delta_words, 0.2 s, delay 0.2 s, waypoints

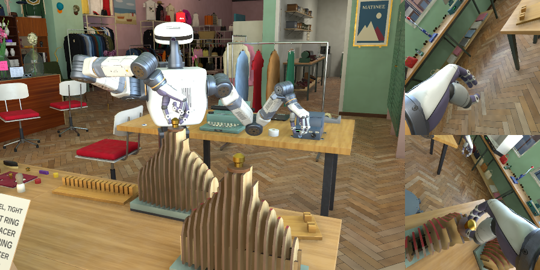R -102 277 1257, -2 100 -1, 96 2 28, 22, tips 15 28 124, 23 64 125, 6 66 125, -10 41 57, -21 40 52. L 451 431 1658, 0 100 0, -65 0 76, 23, tips 15 -28 124, 23 -66 126, 6 -66 125, -10 -40 66, -22 -39 60. Base. Camera 637, 0 26 97, 100 1 0

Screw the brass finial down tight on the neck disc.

R left 1 up 1 cw 27 close 15t503517495i498491497m500492497r500501499l500501500 L down 1 tipaway 0 open 1t500501500i499500500m499500500r500500501l500500500 B500500500
